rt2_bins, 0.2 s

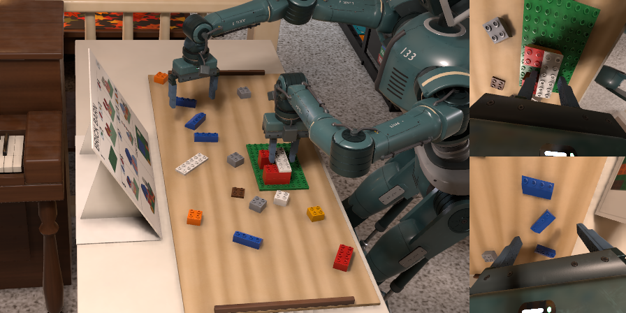R 628 -85 91, 0 1 -100, 87 49 1, 110. L 397 126 67, -1 0 -100, -99 -14 1, 42. Base. Camera 652 1668 1189, -7 -80 -59, -100 2 9

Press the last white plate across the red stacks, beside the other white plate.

0 128 128 113 128 128 128 1 131 144 143 128 128 140 158 128 128 128
